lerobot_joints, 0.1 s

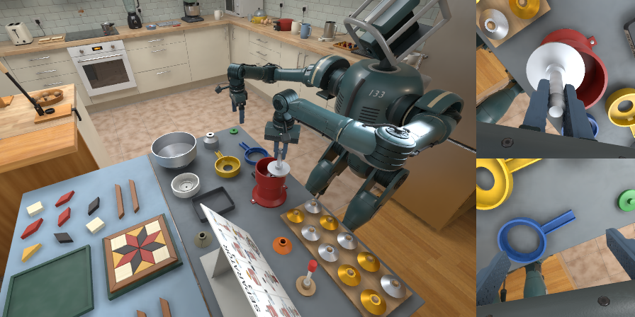R joints 48 71 -32 108 83 -110 40, 400 -402 212, 1 0 -100, -20 -98 0, 110. L joints 99 11 -88 89 -81 93 -57, 435 -20 242, 0 0 -100, 71 -70 0, 16. Torso joints 364. Base. Camera 863 500 779, -35 -69 -64, -88 48 -4
{"right_j1.pos": 47.5, "right_j2.pos": 71.4, "right_j3.pos": -31.5, "right_j4.pos": 107.9, "right_j5.pos": 82.6, "right_j6.pos": -110.1, "right_j7.pos": 39.9, "right_grip.pos": 100, "left_j1.pos": 99.2, "left_j2.pos": 11.3, "left_j3.pos": -88.4, "left_j4.pos": 89.0, "left_j5.pos": -81.1, "left_j6.pos": 93.3, "left_j7.pos": -56.6, "left_grip.pos": 15, "t1.pos": 364.3, "forward.pos": 0.0, "left.pos": 0.0, "turn_left.pos": 0.0}

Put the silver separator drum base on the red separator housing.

{"right_j1.pos": 47.5, "right_j2.pos": 71.4, "right_j3.pos": -31.5, "right_j4.pos": 108.0, "right_j5.pos": 82.6, "right_j6.pos": -110.1, "right_j7.pos": 40.0, "right_grip.pos": 100, "left_j1.pos": 99.2, "left_j2.pos": 5.5, "left_j3.pos": -88.2, "left_j4.pos": 82.8, "left_j5.pos": -81.4, "left_j6.pos": 93.2, "left_j7.pos": -57.2, "left_grip.pos": 7, "t1.pos": 364.3, "forward.pos": -0.2, "left.pos": 0.0, "turn_left.pos": 0.0}
